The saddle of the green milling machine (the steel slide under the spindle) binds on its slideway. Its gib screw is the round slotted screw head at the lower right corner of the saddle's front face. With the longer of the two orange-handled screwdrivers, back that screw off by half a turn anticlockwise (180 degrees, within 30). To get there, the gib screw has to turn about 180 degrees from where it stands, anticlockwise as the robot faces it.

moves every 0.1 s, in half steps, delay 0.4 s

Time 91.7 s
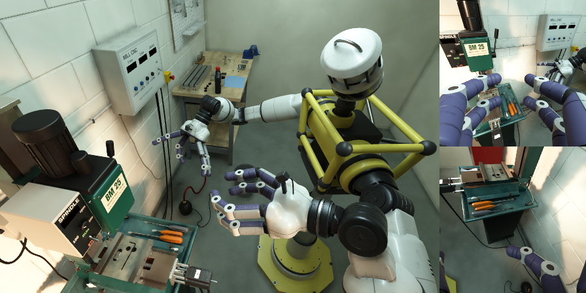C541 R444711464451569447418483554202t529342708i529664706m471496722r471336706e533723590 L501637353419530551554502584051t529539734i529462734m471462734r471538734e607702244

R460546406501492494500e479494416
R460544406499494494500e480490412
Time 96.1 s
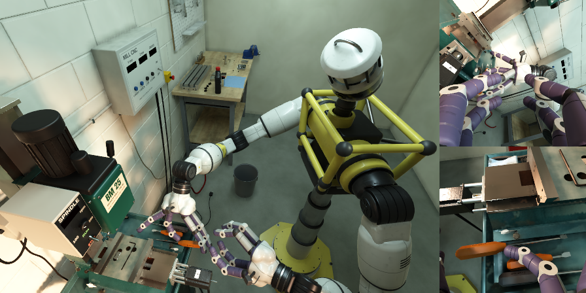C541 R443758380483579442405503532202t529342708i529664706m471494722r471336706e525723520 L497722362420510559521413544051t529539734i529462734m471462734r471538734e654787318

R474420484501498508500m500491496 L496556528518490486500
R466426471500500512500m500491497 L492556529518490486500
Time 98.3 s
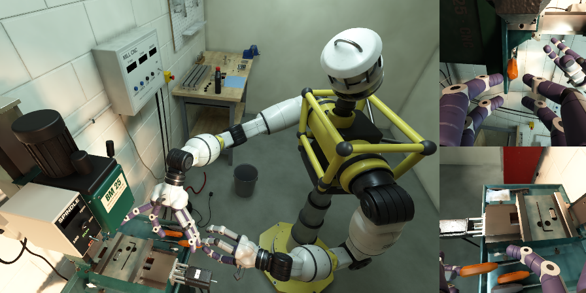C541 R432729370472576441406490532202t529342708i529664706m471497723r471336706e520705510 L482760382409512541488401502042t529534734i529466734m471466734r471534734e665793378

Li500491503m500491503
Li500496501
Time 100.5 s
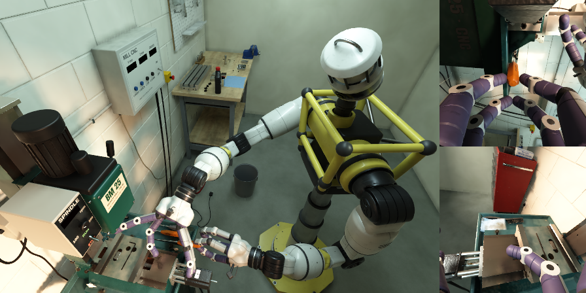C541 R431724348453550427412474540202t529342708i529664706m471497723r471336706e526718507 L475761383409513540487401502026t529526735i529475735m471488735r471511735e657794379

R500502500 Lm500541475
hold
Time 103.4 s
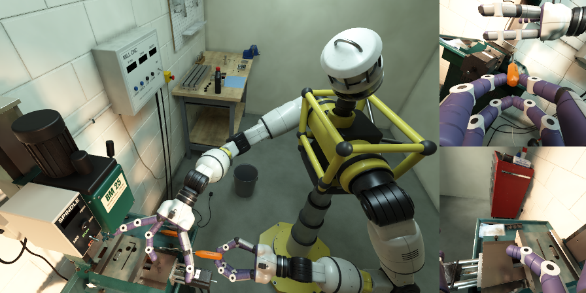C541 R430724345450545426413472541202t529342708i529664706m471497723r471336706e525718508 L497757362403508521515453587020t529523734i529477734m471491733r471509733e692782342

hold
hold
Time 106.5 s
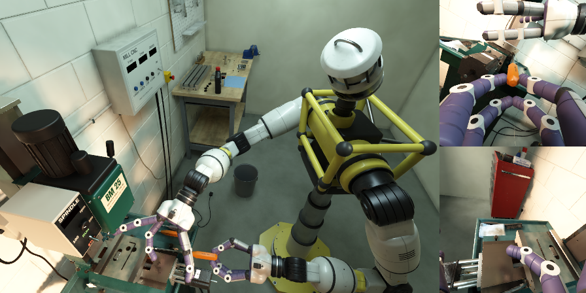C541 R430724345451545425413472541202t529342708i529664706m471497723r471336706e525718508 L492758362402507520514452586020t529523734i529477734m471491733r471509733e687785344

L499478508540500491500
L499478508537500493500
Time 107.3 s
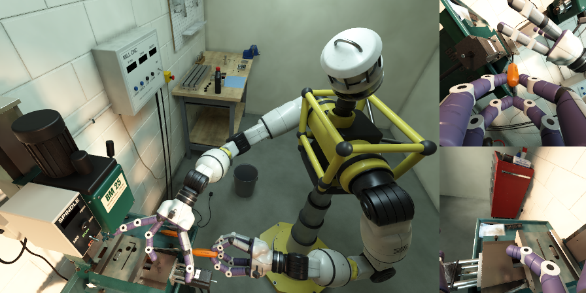C541 R430724345451545425413472541202t529342708i529664706m471497723r471336706e525718508 L493751366403508525506414550020t529523734i529477734m471491733r471509733e682789364

L497478496537500493500
L495478495537500493500
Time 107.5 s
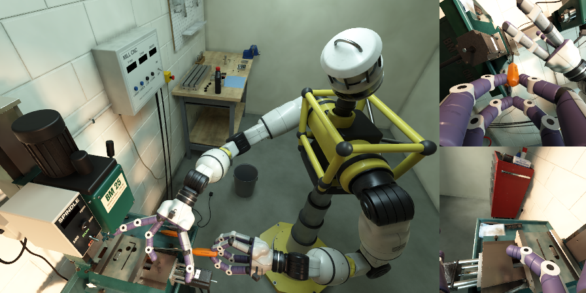C541 R430724345450545425413472541202t529342708i529664706m471497723r471336706e525718508 L493748367404508526502407537020t529523734i529477734m471491733r471509733e679790369

L495478493538498491500
L495480493538498491500e474504513
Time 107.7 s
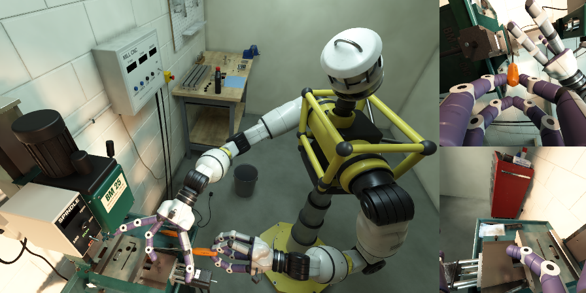C541 R430724345450545425413472541202t529342708i529664706m471497723r471336706e525718508 L493747367404507527500404526020t529523734i529477734m471491733r471509733e676790374

L495480489537500493500e482506485
L493480489537500493500e478506495
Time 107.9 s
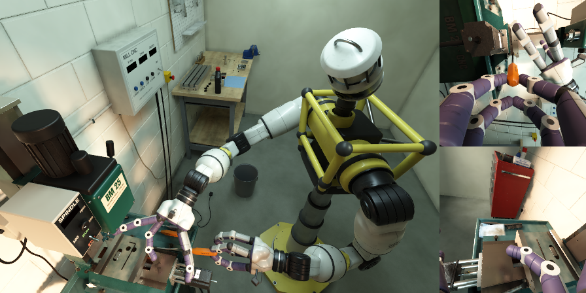C541 R430724346450545425413472541202t529342708i529664706m471497723r471336706e525718508 L493744366404506528496400508020t529523734i529477734m471491733r471509733e673791377

L494482487537500493500
L494482487538498491500
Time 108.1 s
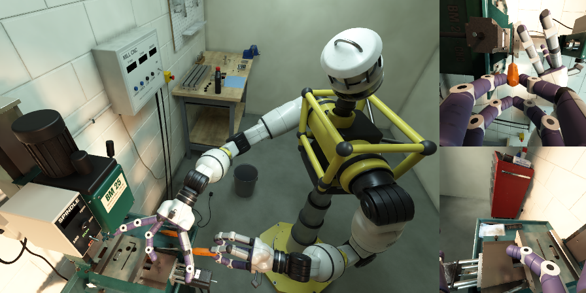C541 R431724345450545425413472541202t529342708i529664706m471497723r471336706e525718508 L493741366404506528492401494020t529523734i529477734m471491733r471509733e670791381

L494484485540498491500e481504493
L492484485540498491500e489504478
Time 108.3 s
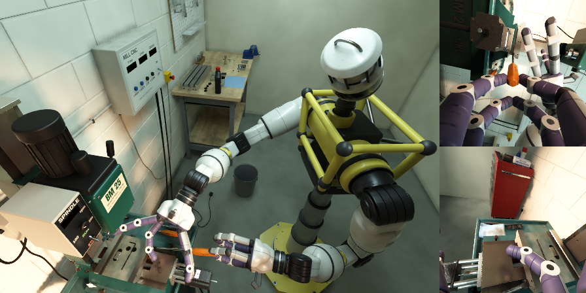C541 R431724345450545425413472541202t529342708i529664706m471497723r471336706e525718508 L493739365405505529489403480020t529523734i529477734m471491733r471509733e668792380

L492486483537500493500
L492486483537500493500
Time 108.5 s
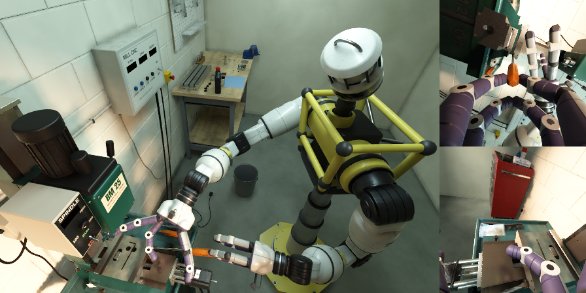C541 R430724346450545425413472541202t529342708i529664706m471497723r471336706e525718508 L492737363405504530485407466020t529523734i529477734m471491733r471509733e665792381

L493488481537498493500e476502511
L493490481538498491500e490504485
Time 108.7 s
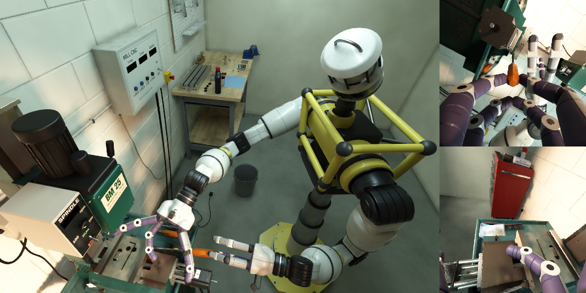C541 R430724345450545425413472541202t529342708i529664706m471497723r471336706e525718508 L492736362405503530482414453020t529523734i529477734m471491733r471509733e663793381

L493492481538498491500e490504485
L493492479537498493500e481502507
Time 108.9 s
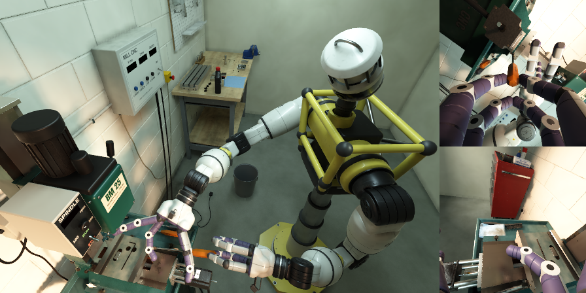C541 R431724345450545425413472541202t529342708i529664706m471497723r471336706e525718508 L491734360405502531479422441020t529523734i529477734m471491733r471509733e661793380

L493494479537500493500e473500523
L493496479537500493500e475500519
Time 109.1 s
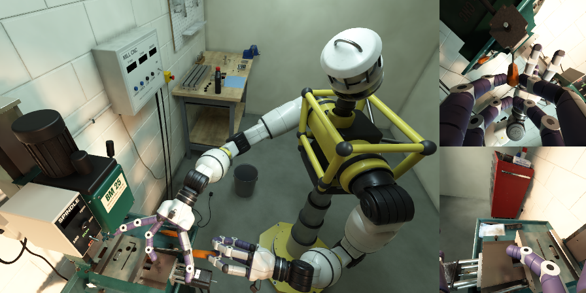C541 R430724345450545425413472541202t529342708i529664706m471497723r471336706e525718508 L491733358405500531477432430020t529523734i529477734m471491733r471509733e659794381

L491498479538498491500e496502487
L491498479540498491500e501502480
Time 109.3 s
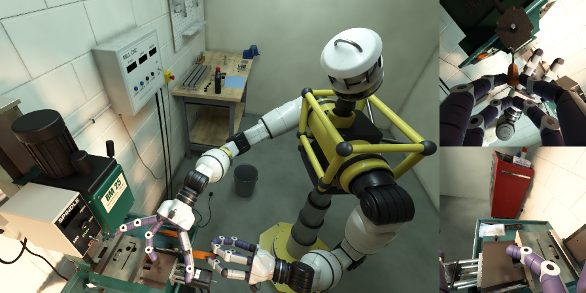C541 R430724345450545426413472541202t529342708i529664706m471497723r471336706e525718508 L490732356405500531474444421020t529523734i529477734m471491733r471509733e658794378

L493500479538498491500e490500501
L493502479538498491500
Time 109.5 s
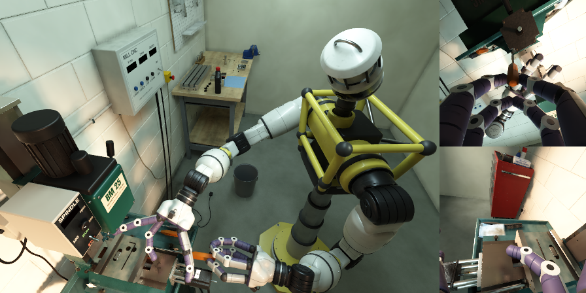C541 R430724346450545426413472541202t529342708i529664706m471497723r471336706e525718508 L490732354405498531473456414020t529523734i529477734m471491733r471509733e656794380

L493504479538498491500
L493506479540498491500e494500501
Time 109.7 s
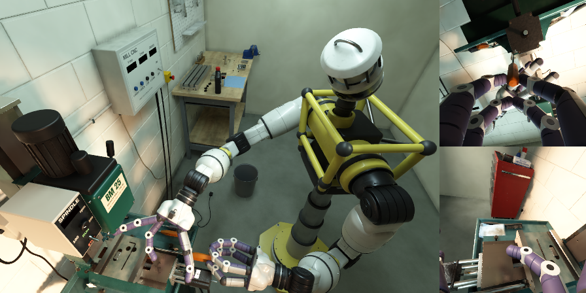C541 R431724345451545425413472541202t529342708i529664706m471497723r471336706e525718508 L489731352405497531472470409020t529523734i529477734m471491733r471509733e655794379

L493508479540498491500e509500481
L493508481538500491500e501500492
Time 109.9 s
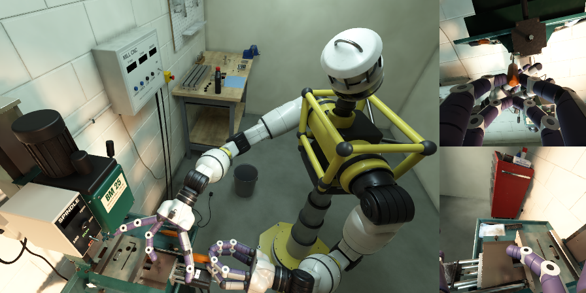C541 R431724345450545426413472541202t529342708i529664706m471497723r471336706e525718508 L489731349405496530471485406020t529523734i529477734m471491733r471509733e655795379

L493510481538500491500
L492510483535498493500
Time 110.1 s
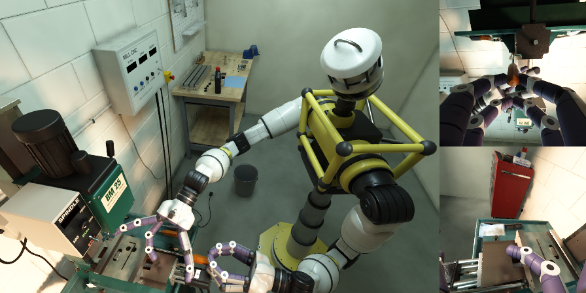C541 R430724346450545425413472541202t529342708i529664706m471497723r471336706e525718509 L488732347405495529471499404020t529523734i529477734m471491733r471509733e652795381

L494508487527498494500e494500511
L495506491519498494500e505500495
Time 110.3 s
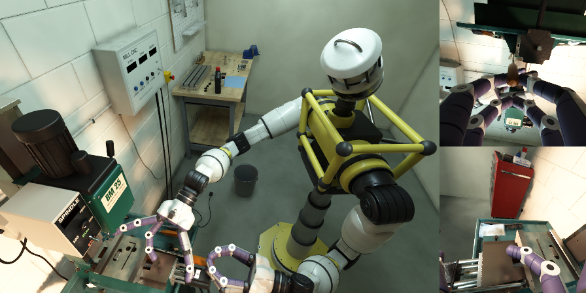C541 R431724345451545425413472541202t529342708i529664706m471497723r471336706e525718508 L488733345404494529471514405020t529523734i529477734m471491733r471509733e654795379

Le505500491
L496500497
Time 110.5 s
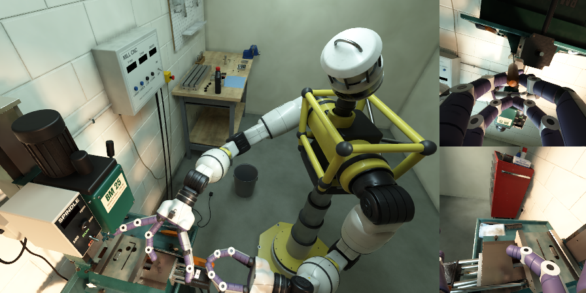C541 R430724345450545426413472541202t529342708i529664706m471497723r471336706e525718508 L488733344404494528471525408020t529523734i529477734m471491733r471509733e653795380

hold
hold
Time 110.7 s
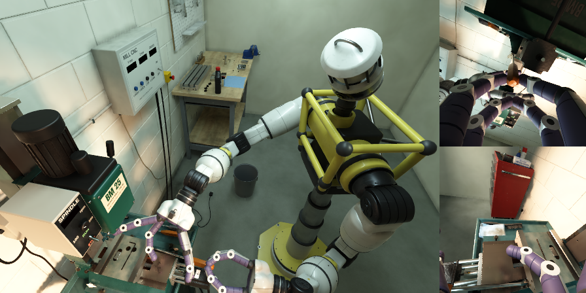C541 R431724345450545425413472541202t529342708i529664706m471497723r471336706e525718508 L487735342404493527472539412020t529523734i529477734m471491733r471509733e652794382

R504496513 L500500498
R511490526502500498500 L503498496
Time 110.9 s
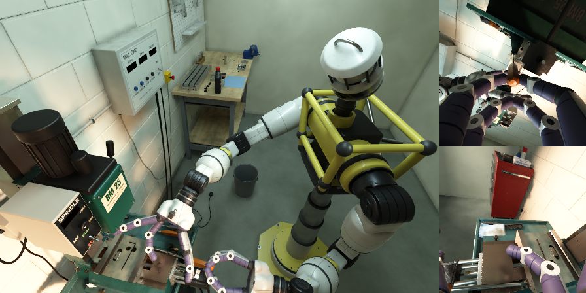C541 R431724345450545425413472541202t529342708i529664706m471497723r471336706e525718508 L487735341404493527473543414020t529523734i529477734m471491733r471509733e653794381

R519484541504500497500 L506498499
R522480547505500495500 L512496500498500502500
R523480556507500495500 L516488504492500503500
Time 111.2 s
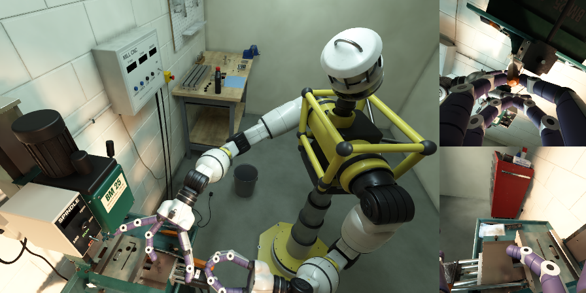C541 R430724345450545425413472541202t529342708i529664706m471497723r471336706e525718508 L487735341404493527473543414020t529523734i529477734m471491733r471509733e653794380

R523480556507500495500e490498541 L517480508483500504500
R523480554507500495500 L516482514477502507500
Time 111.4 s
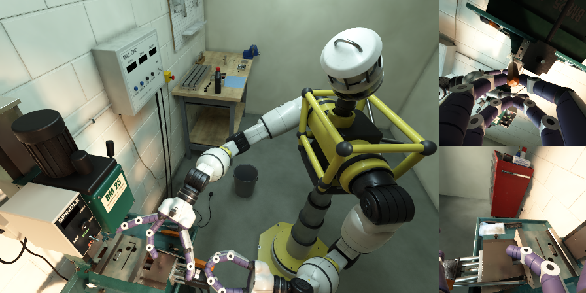C541 R432723348450545426413472541202t529342708i529664706m471497723r471336706e525719511 L487735341404493527473543414020t529523734i529477734m471491733r471509733e653794380

R523480554507500495500 L513486520472504510500
R523480554507500495500 L511490526468504510500
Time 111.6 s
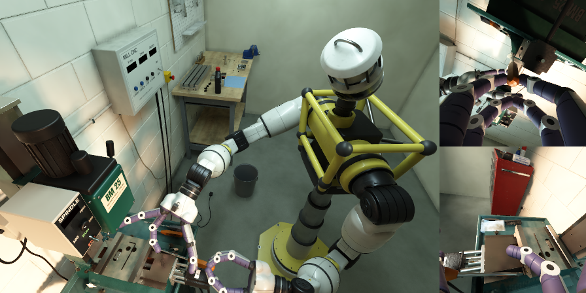C541 R434721353451547427413473541202t529342708i529664706m471497723r471336706e524719516 L488735341404493527473542413020t530523734i529477734m471491733r471509733e654794380

R523480556507500493500 L508492529466502512500
R523480554507500493500 L508494529466502512500
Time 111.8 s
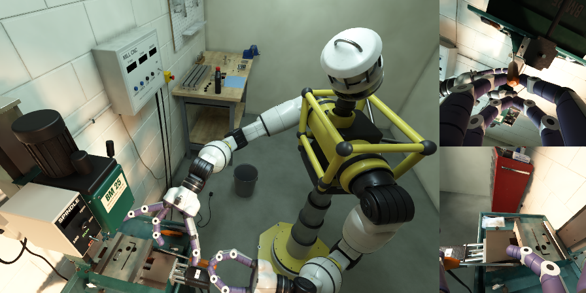C541 R436719358451549428413473541202t529342708i529664706m471497723r471336706e523719521 L490733342404493527472538412020t530523734i529477734m471491733r471509733e656794379

R523480554507500495500e493490535 L508496531466504512500
R523480554507500495500e493490533 L510498532466506512500
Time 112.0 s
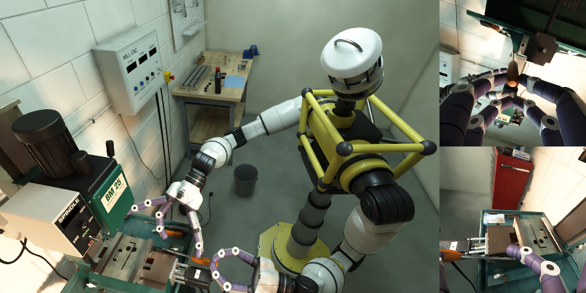C541 R439717364451551429413473541202t529342708i529664706m471497723r471336706e522719525 L491732343404493528471529409020t530523734i529477734m471491733r471509733e658794377

R523480554507500493500e493488533 L510498532466504512500
R523480554507500493500 L508500531466504512500
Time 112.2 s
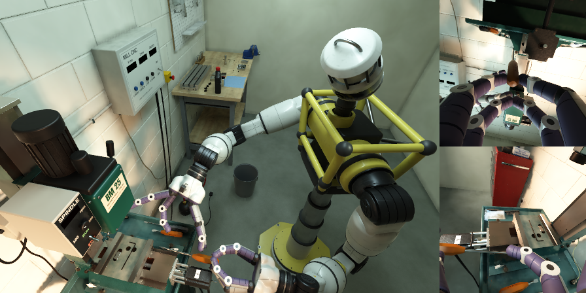C541 R442715371452553430413474541202t529342708i529664706m471497723r471336706e521718530 L493731347405493530469513406020t530523734i529477734m471491733r471509733e661794375

R523480554507500495500 L508500531466504512500
R523480554507500495500 L506504533466506512500
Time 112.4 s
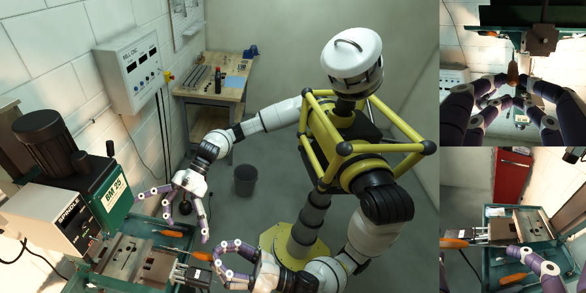C541 R444713377452555432412474541202t529342708i529664706m471497723r471336706e520718535 L494730351405494532468499405020t530523734i529477734m471491733r471509733e663794373

R523478554507500493500 L500506532464504511500
R521480553507500493500 L491512533466504512500
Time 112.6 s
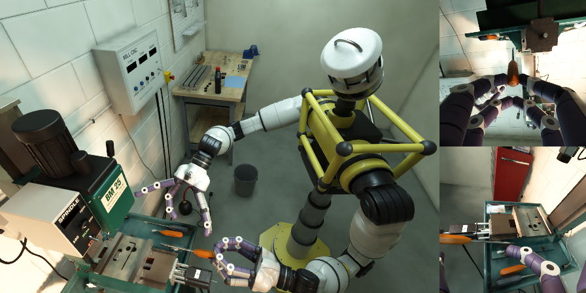C541 R447710383453557433412475541202t529342708i529664706m471497723r471336706e520717539 L495730354406494534467485407020t530523734i529477734m471491733r471509733e666793370

R523480556509500495500e496484532 L487516535464504511500
R525480556509500495500 L487518535466504512500
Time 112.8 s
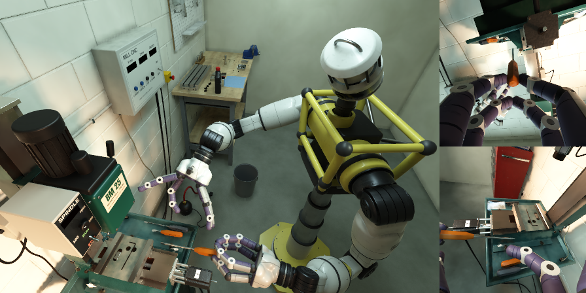C541 R450708389454559434412476540202t529342708i529664706m471497723r471336706e520716543 L496730357407495536467472410020t530523734i529477734m471491733r471509733e668793368

R523478556507500493500 L485518534464504511500
R521480553507500493500 L486518532466504512500
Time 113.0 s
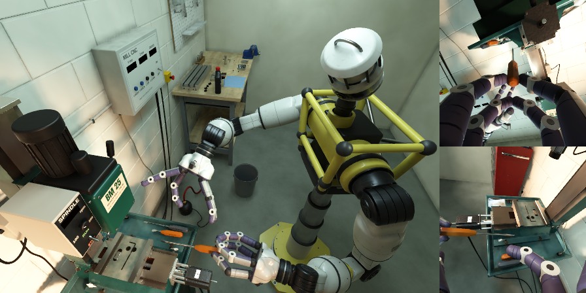C541 R452706395454561435412477540202t529342708i529664706m471497723r471336706e519714547 L496731361407497538467458415020t530523734i529477734m471491733r471509733e669793365

R523480554507500493500 L484520532466504512500
R523480554507500495500e498482528 L484522532464504511500
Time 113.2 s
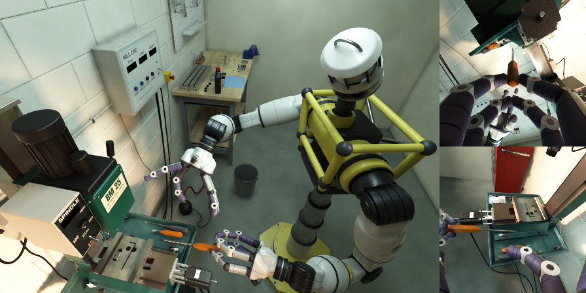C541 R454705399455562436411477540202t529342708i529664706m471497723r471336706e519713551 L495732364408498539468449420020t530523734i529477734m471491733r471509733e670793363

R524482550507500495500e499484524 L484522532464504511500
R517486541507500495500e497484520 L478530529464504511500
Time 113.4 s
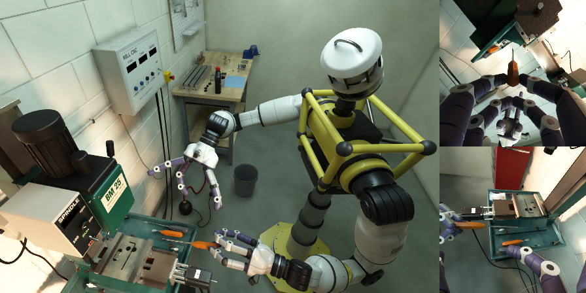C541 R458702407456565438411477540202t529342708i529664706m471497723r471336706e519712555 L493735369408500540470435431020t530523734i529477734m471491733r471509733e670793360

R511490526 L475532523466504512500
R504496513 L469538520466502510500
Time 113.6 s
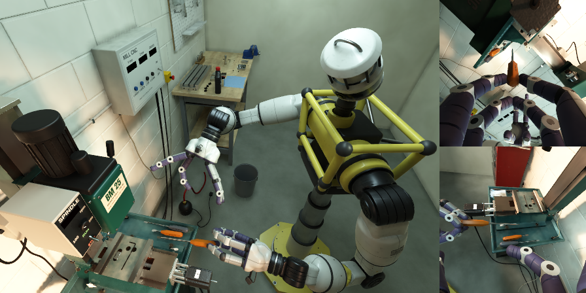C541 R460700413457567439411478540202t529342708i529664706m471497723r471336706e518710559 L491737372409501541472425440020t530523734i529477734m471491733r471509733e669793358

R502498502502500498500 L467538518466502510500
R500500500 L467538518466504510500
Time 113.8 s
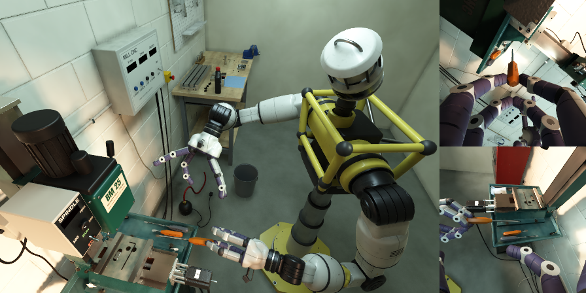C541 R463698418457568441411478539202t529342708i529664706m471497723r471336706e519709562 L489740376409503542475416452020t530523734i529477734m471491733r471509733e668792355

L468540514466504510500
L472538512473502508500
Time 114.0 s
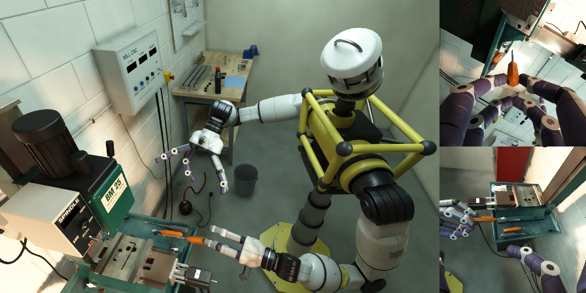C541 R464697421458569441410479539202t529342708i529664706m471497723r471336706e519708564 L486744379410505543478410464020t530523734i529477734m471491733r471509733e667793351

L476532511479502507500e489498478
L483528506487500504500e492498483
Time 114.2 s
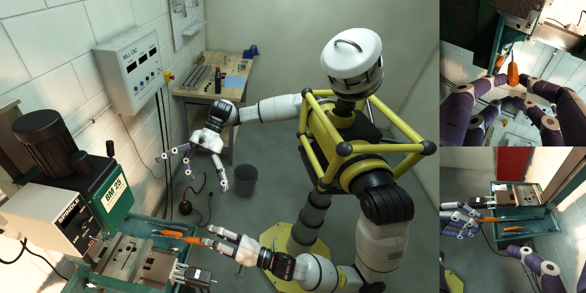C541 R464697422459570442410479539202t529342708i529664706m471497723r471336706e518707564 L484747380410507543480406472020t530523734i529477734m471491733r471509733e665793349

L485526504492500503500e494498487
L490522503494500501500e495498493
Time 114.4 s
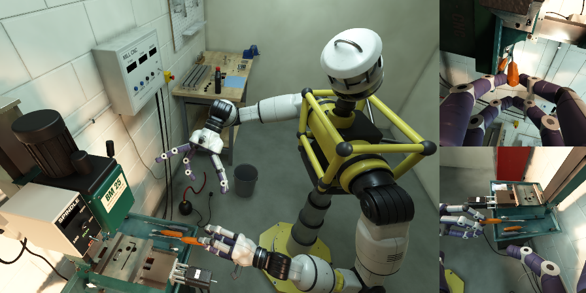C541 R464697421459570442410479539202t529342708i529664706m471497723r471336706e518707564 L479753382410509543484402488020t530523734i529477734m471491733r471509733e662793345

L492514501e497498496
Le498500498
